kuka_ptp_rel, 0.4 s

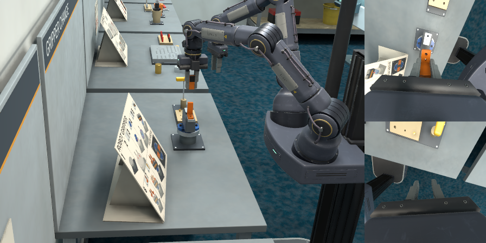R joints 23 8 -21 100 -13 59 -59, 317 -500 205, 0 0 -100, 36 -93 0, 32. L joints -40 57 7 53 -20 85 -33, 483 -144 262, 0 0 -100, -99 -13 0, 21. Torso joints 579. Base. Camera 734 1535 921, -12 -89 -43, -99 11 5

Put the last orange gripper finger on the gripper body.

R: PTP_REL {A1 -0.04, A2 -0.06, A3 0.01, A4 0.08, A5 -0.05, A6 -0.02, A7 0.08}
L: PTP_REL {A1 0.35, A2 6.33, A3 0.49, A4 2.16, A5 -1.56, A6 -7.83, A7 -3.36}
L: GRIP(0.5)
